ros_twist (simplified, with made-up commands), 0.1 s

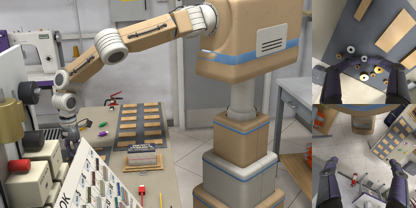R 283 30 528, 0 0 -100, 0 100 0, 126, tips 0 -74 146, 0 74 147. L 205 708 4, 0 0 -100, -100 -5 0, 11, tips 0 14 130, 0 -13 130. Base. Camera -804 1058 623, 75 -55 -38, -61 -79 -6

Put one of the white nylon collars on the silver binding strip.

right_twist: {linear: {x: 0.000, y: 0.000, z: 0.000}, angular: {x: 0.00, y: 0.00, z: 0.00}}
right_gripper: {position: 0.126}
right_thumb: {thumb_x: 0.000, thumb_y: 0.000, thumb_z: 0.000}
right_index: {index_x: 0.000, index_y: 0.000, index_z: 0.000}
left_twist: {linear: {x: -0.001, y: 0.001, z: 0.108}, angular: {x: 0.00, y: 0.00, z: 0.00}}
left_gripper: {position: 0.000}
left_thumb: {thumb_x: 0.000, thumb_y: 0.000, thumb_z: 0.000}
left_index: {index_x: 0.000, index_y: 0.000, index_z: 0.000}
cmd_vel: {linear: {x: 0.000, y: 0.000}, angular: {z: 0.00}}
